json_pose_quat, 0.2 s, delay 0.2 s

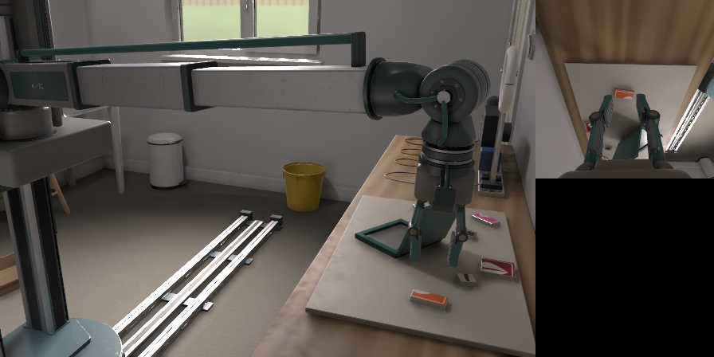R 1063 -234 119, -1 6 -100, -100 -9 0, 37. Base. Camera 1078 -902 440, -35 88 -32, 93 37 0
{"arm": {"position": [1.063, -0.234, 0.119], "rotation": [0.019, -0.739, 0.673, 0.021], "gripper": 0.037}, "base": [0.000, 0.000, 0.000]}

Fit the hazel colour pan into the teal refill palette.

{"arm": {"position": [1.103, -0.137, 0.063], "rotation": [0.042, -0.327, 0.944, 0.013]}}
